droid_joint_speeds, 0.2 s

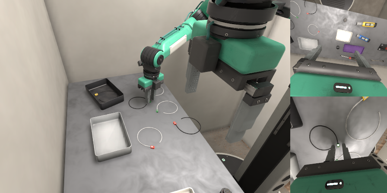R joints 4 41 -33 101 36 -81 -81, 424 -320 841, 1 1 -100, -92 -39 -1, 24. L joints 73 36 -79 117 78 -97 79, 480 111 1164, 0 0 -100, 0 100 0, 110. Torso joints 866. Camera 648 285 1350, -25 -75 -61, -95 30 1

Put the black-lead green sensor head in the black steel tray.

[-0.01, -0.01, -0.02, -0.03, -0.02, 0.04, 0.00, 0.78, 0.00, 0.00, 0.00, 0.00, 0.00, 0.00, 0.00, 0.00, 0.000]
